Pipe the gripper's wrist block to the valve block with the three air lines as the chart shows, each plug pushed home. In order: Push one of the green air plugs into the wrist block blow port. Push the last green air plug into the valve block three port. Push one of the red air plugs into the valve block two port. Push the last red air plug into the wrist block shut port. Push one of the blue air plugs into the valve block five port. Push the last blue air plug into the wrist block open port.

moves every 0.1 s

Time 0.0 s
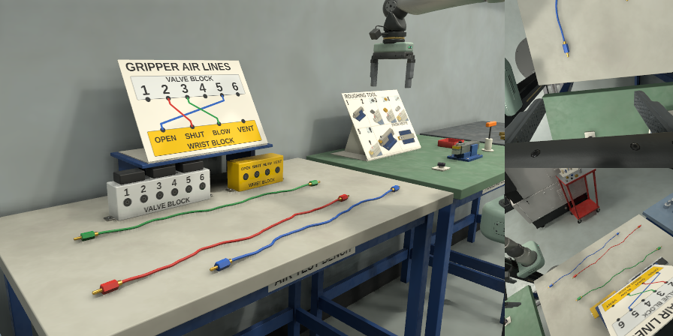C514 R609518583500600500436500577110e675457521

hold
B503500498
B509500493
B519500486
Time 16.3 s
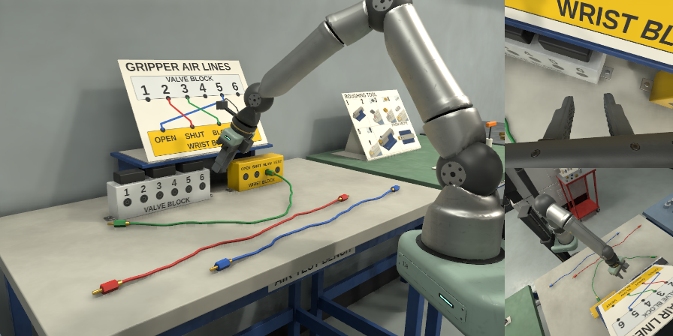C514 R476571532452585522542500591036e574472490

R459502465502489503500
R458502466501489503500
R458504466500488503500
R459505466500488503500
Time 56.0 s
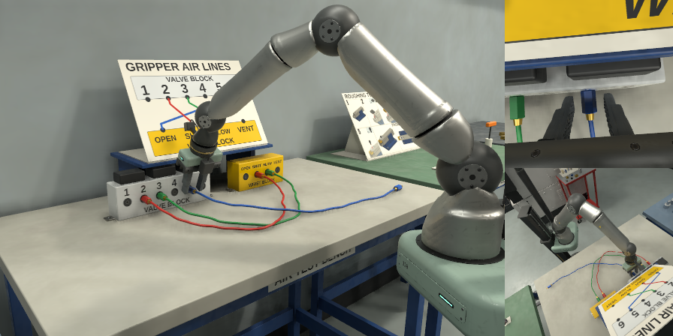C514 R460584527472591532576500565036e545484473

R517479493500503500500
R532479498500508500500
R544482504500512499500
R551487508500514499500
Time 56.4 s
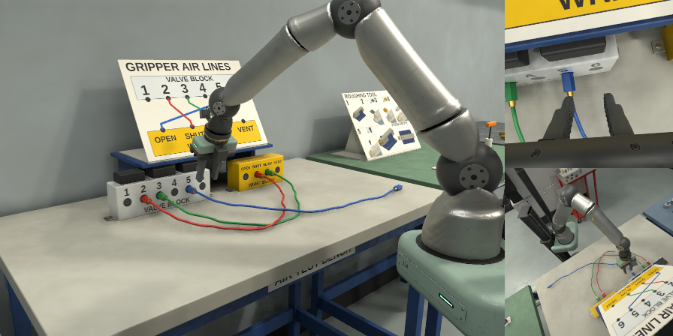C514 R473575526476591535582500557036e554474467

R554491511500515500500
R554494512500515500500
R554495512500516500500
R554496513500516499500
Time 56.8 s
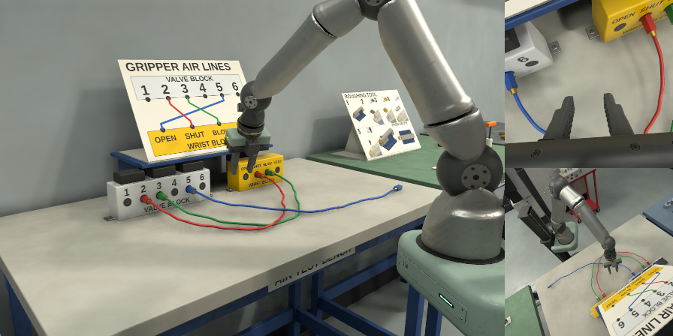C514 R497572531484591539593501536036e565467463

R554497514500515499500
R554499514500515499500
R554499514500515500500e522491501
R554500514500515500500
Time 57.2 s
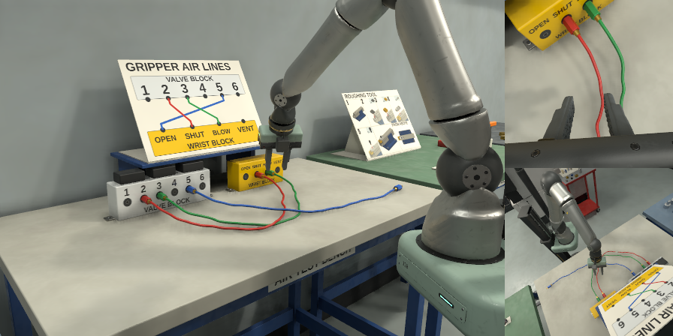C514 R518571537493591542599500516036e575462462

R554501514500515499500
R553501514500515499500
R554501514500515500500
R554502514500515500500
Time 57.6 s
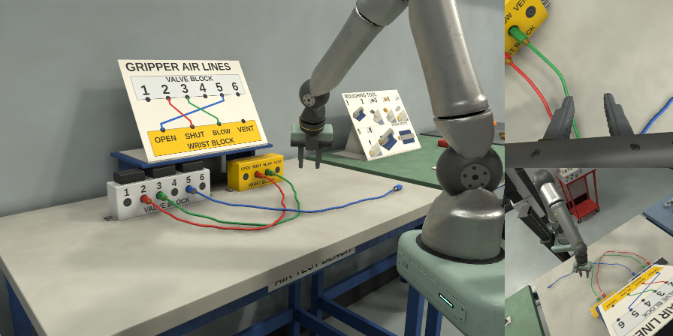C514 R542572543503591542600500493036e582460462

R553503514500515499500
R553504515500515499500
R553504515500515500500
R553505514500515500500
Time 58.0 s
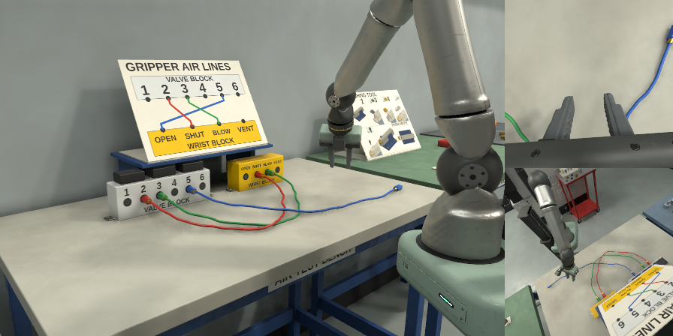C514 R566573550512591540596500470036e586459465

R553506514500515499500
R552507514500515499500
R552509515500515500500
R553511514500515500500
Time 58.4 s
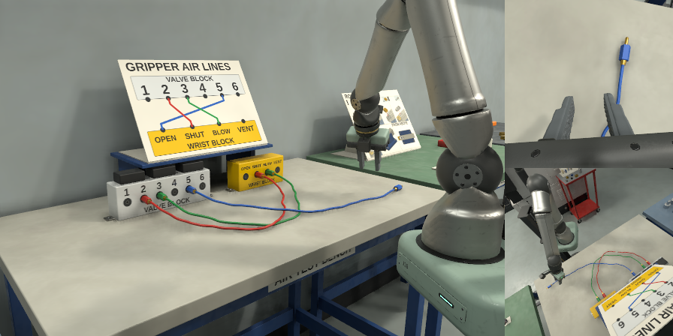C514 R593577557522591535585500447036e585461471

R548513513500514500500
R541515511500513500500
R531516509500510499500
R519516505500506499500
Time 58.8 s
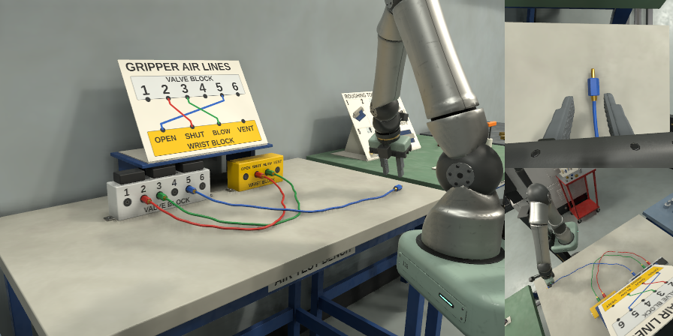C514 R610582562528591531574500432036e583465482

R508512502501503500500
R503505500
hold
R500500500
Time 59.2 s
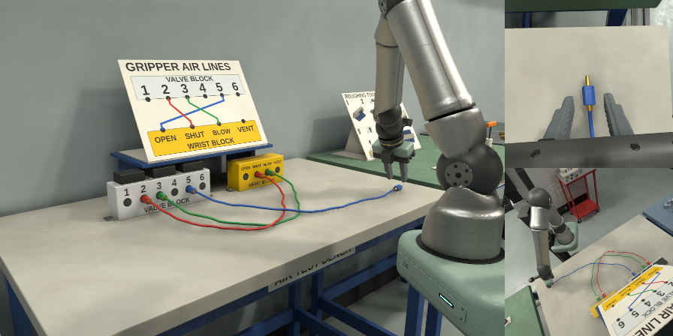C514 R614586563530591530571500429036e581466485

hold
R501506501
R503515503
R503519505
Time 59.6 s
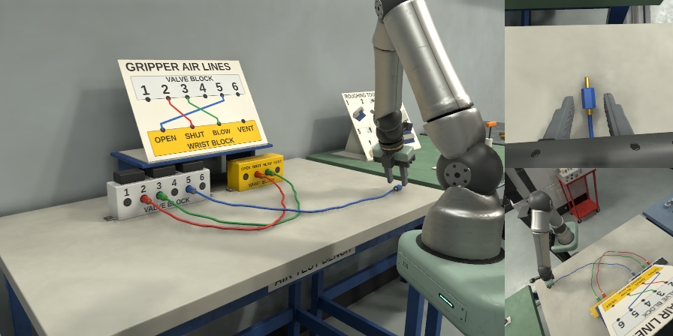C514 R614590563530591530571500429036e580468488

R502516504
R502510501
R501504500
R500501500
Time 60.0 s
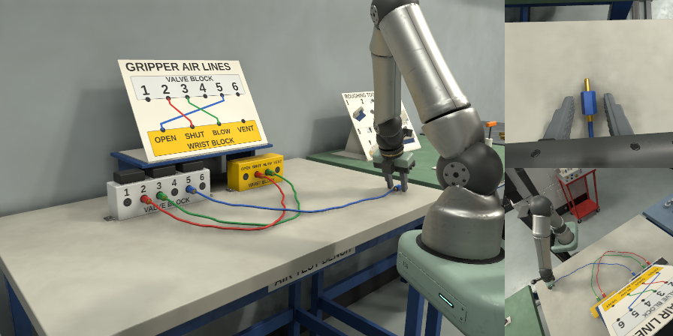C514 R615595564530591530571500429036e579471493

hold
hold
R500500500500500500464
hold
hold
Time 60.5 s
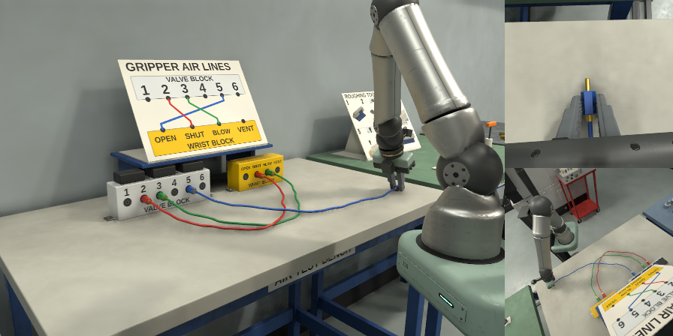C514 R615595564530591530571500429017e579471493

hold
R498494500500498500500
R496484499500496500500
R490477497500494500500
